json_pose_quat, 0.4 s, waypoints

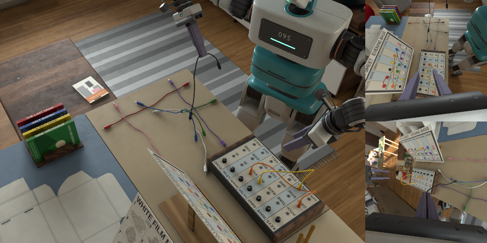R 367 -201 402, 19 63 -76, -20 -73 -66, 2. L 503 239 366, -3 -50 -87, -100 5 0, 45. Base. Camera 1320 452 1325, -53 -41 -75, -62 79 0
{"right": {"position": [0.367, -0.201, 0.402], "rotation": [0.345, -0.928, 0.128, -0.056], "gripper": 0.002}, "left": {"position": [0.503, 0.239, 0.366], "rotation": [0.189, 0.664, -0.701, 0.178], "gripper": 0.045}, "base": [0.000, 0.000, 0.000]}

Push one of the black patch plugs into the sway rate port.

{"right": {"position": [0.362, -0.216, 0.357], "gripper": 0.000}, "left": {"rotation": [0.188, 0.664, -0.702, 0.178]}}
